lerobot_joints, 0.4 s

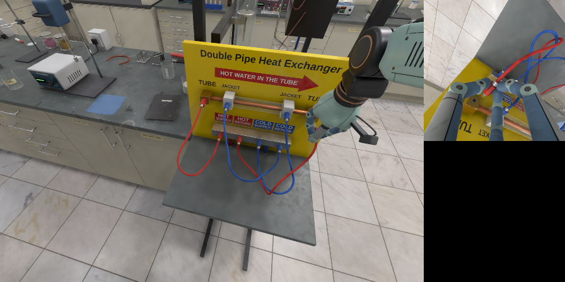R joints -5 2 103 -1 55 -90, 465 39 1166, 22 1 -97, -10 99 -1, 9, tips 0 -16 146, 8 8 142, -4 10 142. Torso joints 294. Base. Head 14 49. Camera 48 229 1543, 64 16 -75, 25 -97 0
{"j1.pos": -5.2, "j2.pos": 2.3, "j3.pos": 103.3, "j4.pos": -1.3, "j5.pos": 54.9, "j6.pos": -90.2, "grip.pos": 6, "thumb_x.pos": 0.0, "thumb_y.pos": -15.5, "thumb_z.pos": 146.2, "index_x.pos": 7.6, "index_y.pos": 8.2, "index_z.pos": 142.4, "middle_x.pos": -4.0, "middle_y.pos": 9.8, "middle_z.pos": 142.2, "t1.pos": 294.2, "forward.pos": 0.0, "left.pos": 0.0, "turn_left.pos": 0.0, "pan.pos": 14.3, "tilt.pos": 48.7}

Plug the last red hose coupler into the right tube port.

{"j1.pos": -4.7, "j2.pos": 5.0, "j3.pos": 100.6, "j4.pos": -1.4, "j5.pos": 54.5, "j6.pos": -90.6, "grip.pos": 0, "thumb_x.pos": 0.0, "thumb_y.pos": 3.5, "thumb_z.pos": 136.2, "index_x.pos": -4.4, "index_y.pos": -2.8, "index_z.pos": 133.4, "middle_x.pos": 6.0, "middle_y.pos": -3.2, "middle_z.pos": 133.2, "t1.pos": 294.2, "forward.pos": 0.0, "left.pos": -0.1, "turn_left.pos": 0.0, "pan.pos": 14.3, "tilt.pos": 48.7}
